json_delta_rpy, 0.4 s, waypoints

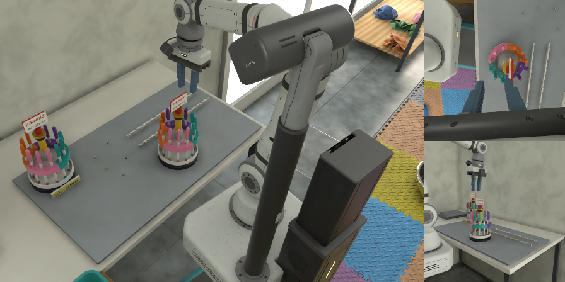R 365 29 325, -6 7 -100, 97 26 -4, 32. Base. Camera -361 610 1033, 51 -49 -70, -64 -76 6

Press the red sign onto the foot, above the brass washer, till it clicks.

{"arm": {"position": {"x": 51.0, "y": -6.3, "z": -18.8}, "rotation": {"roll": 10.3, "pitch": 6.8, "yaw": 12.6}, "grip": 0.15}}
